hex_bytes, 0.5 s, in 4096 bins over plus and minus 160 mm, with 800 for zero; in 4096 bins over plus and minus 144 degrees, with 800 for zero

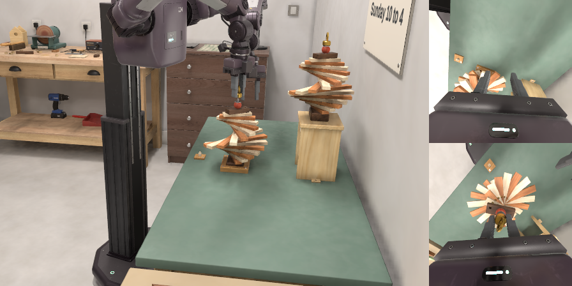R 89 355 1467, 0 100 0, 70 0 72, 25. L 145 414 1647, 3 99 -17, 98 0 19, 44. Base. Camera 627, 1 34 94, 100 -2 0

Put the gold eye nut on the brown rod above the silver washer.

8037FF84E800800800FFF8007FE808800800800987800800800
